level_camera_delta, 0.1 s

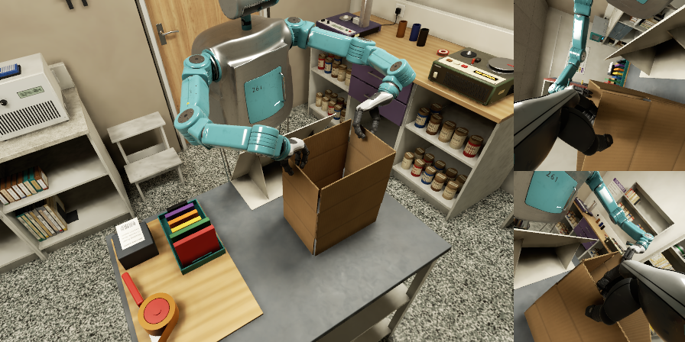R 67 659 699, 15 99 4, 66 -13 74, 22, tips 15 28 124, 21 65 126, 4 65 125. L 311 660 840, -7 83 -56, 95 23 21, 22, tips 15 -28 125, 21 -65 125, 4 -65 125. Base. Camera 972, -5 69 72, 100 7 0

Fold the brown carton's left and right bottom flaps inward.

R498491500500500499502t500500501i500501500m500501500 L500493505500501499502t500501500i500499501m500499500 B500500500
